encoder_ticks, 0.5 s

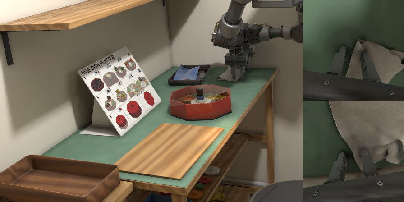R joints 5 8 -18 93 21 -95 67, 444 -260 15, 5 -12 -99, 94 34 0, 30. L joints 30 -11 -55 62 -68 -67 47, 386 -100 15, 3 -12 -99, 97 26 0, 31. Torso joints 907. Base. Camera -870 1877 695, 65 -69 -31, -74 -66 -10
2109,2138,1838,3103,2287,965,2809,30,2390,1929,1424,2753,1272,1283,2585,31,907,0,0,2048

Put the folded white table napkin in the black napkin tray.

2114,2133,1841,3091,2286,971,2806,18,2396,1929,1420,2742,1286,1292,2573,19,906,0,0,2048
